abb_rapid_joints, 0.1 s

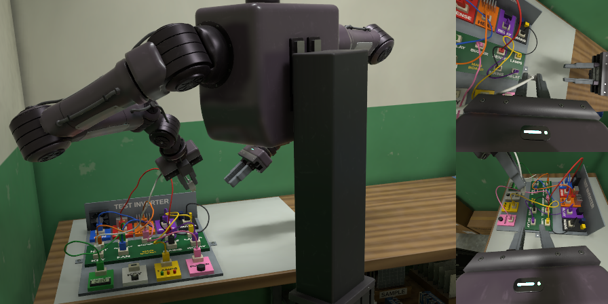R joints 65 93 -117 130 -6 7 43, 327 -178 1033, 37 70 -61, 89 -46 1, 30. L joints 58 39 -84 122 -48 -32 127, 367 -53 1053, 23 -55 -81, -45 -79 41, 17. Torso joints 906. Base. Camera -613 840 1442, 66 -71 -23, -74 -67 -5
T_ROB_R: MoveAbsJ [65.3,93.4,-117.4,130.5,-6.0,7.3,42.9], vmax, fine, tool0;
T_ROB_R: g_MoveTo 29.8;
T_ROB_L: MoveAbsJ [57.8,38.6,-84.3,122.2,-48.5,-31.8,127.1], vmax, fine, tool0;
T_ROB_L: g_MoveTo 16.7;
Set_torso [905.5];
Set_base [0.0,0.0,0.0];

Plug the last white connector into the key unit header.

T_ROB_R: MoveAbsJ [68.5,97.7,-112.5,135.7,-19.6,1.1,45.8], vmax, fine, tool0;
T_ROB_R: g_MoveTo 69.8;
T_ROB_L: MoveAbsJ [60.3,45.9,-84.7,126.5,-51.2,-31.6,124.1], vmax, fine, tool0;
T_ROB_L: g_MoveTo 0.0;
Set_torso [904.2];
